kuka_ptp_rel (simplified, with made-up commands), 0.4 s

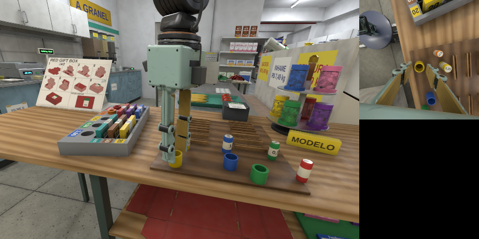R joints 38 34 118 0 27 71, 551 -403 61, 0 0 -100, 95 -32 0, 52. Torso joints 149. Camera 189 -479 275, 92 17 -34, 20 -98 4

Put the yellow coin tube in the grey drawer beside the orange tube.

PTP_REL {A1 0.01, A2 0.45, A3 -0.03, A4 0.00, A5 -0.39, A6 -0.01}
